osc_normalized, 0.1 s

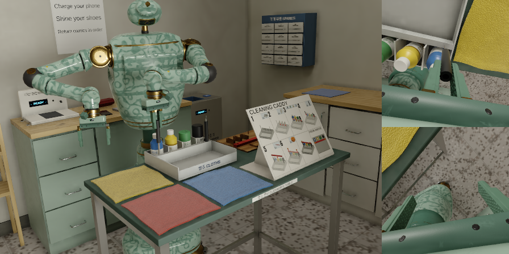R 273 -333 114, 16 -4 -99, -29 -96 0, 110. L 421 -80 196, 1 0 -100, 26 -97 0, 17. Base. Camera 1879 -486 610, -90 35 -27, 37 93 -5

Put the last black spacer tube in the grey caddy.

[0.000, 0.000, 0.000, 0.000, 0.000, 0.000, -1.00, 0.000, 0.000, -0.005, 0.000, 0.000, 0.000, 1.00, 0.000, 0.000, 0.000]
